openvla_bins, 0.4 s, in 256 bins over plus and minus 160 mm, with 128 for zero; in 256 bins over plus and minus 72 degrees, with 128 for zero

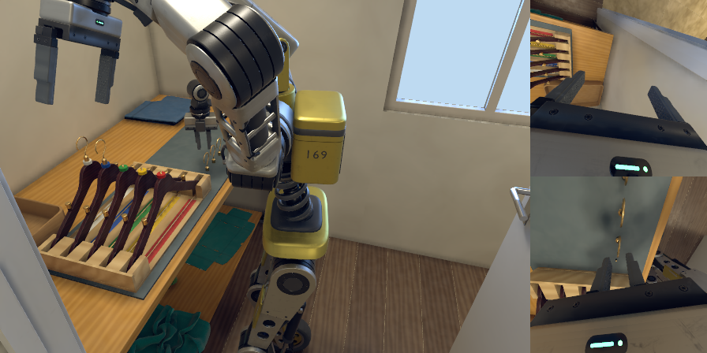R -221 -113 1361, 1 83 55, 100 -3 3, 26. L -276 -120 551, -22 95 24, -21 19 -96, 110. Base. Camera 1166, 0 -83 -56

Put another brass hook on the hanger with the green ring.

130 133 136 128 128 129 59 128 128 128 128 128 128 255 128 128 128
